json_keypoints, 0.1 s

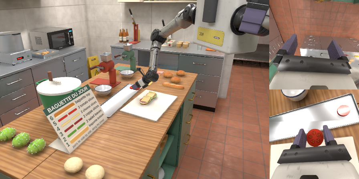R 330 -481 99, 52 -60 -60, -76 -65 0, 52. L 374 503 663, 13 -9 -99, -78 -63 -5, 94. Base. Camera 815 902 732, -30 -86 -41, -94 33 -1
{"right": {"points": [267.1, -408.3, 171.9, 356.9, -457.0, 99.3, 302.5, -504.2, 99.3]}, "left": {"points": [357.9, 513.8, 781.8, 329.4, 467.5, 660.6, 418.2, 538.9, 666.1]}, "base": [0.0, 0.0, 0.000]}

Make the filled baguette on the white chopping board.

{"right": {"points": [255.4, -356.1, 171.6, 344.7, -404.3, 98.3, 290.6, -451.1, 98.1]}}
